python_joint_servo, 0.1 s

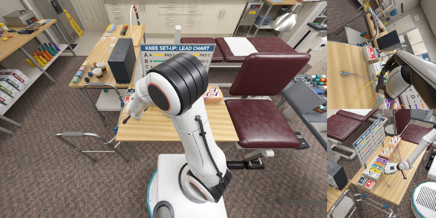R joints -45 25 124 75 -37 -62, 559 318 142, 36 -30 -88, 81 56 14, 0, tips 25 53 154, 26 78 156, 9 65 89, -15 62 79, -31 60 72. Torso joints 562. Base. Head 0 54. Camera 14 158 858, 58 0 -81, 0 -100 0
arm.servo_j([-0.779, 0.440, 2.163, 1.306, -0.643, -1.079])
arm.gripper.move(0.000)
arm.move_thumb(0.025, 0.053, 0.154)
arm.move_index(0.026, 0.078, 0.156)
arm.move_middle(0.009, 0.065, 0.089)
arm.move_ring(-0.015, 0.062, 0.079)
arm.move_little(-0.031, 0.060, 0.072)
torso.move(0.562)
base.move(0.000, 0.000, 0.000)
head.move(0.001, 0.951)

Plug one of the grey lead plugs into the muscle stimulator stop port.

arm.servo_j([-0.813, 0.513, 2.081, 1.391, -0.765, -1.206])
arm.move_thumb(0.027, 0.070, 0.145)
arm.move_index(0.029, 0.063, 0.147)
arm.move_ring(-0.015, 0.061, 0.079)
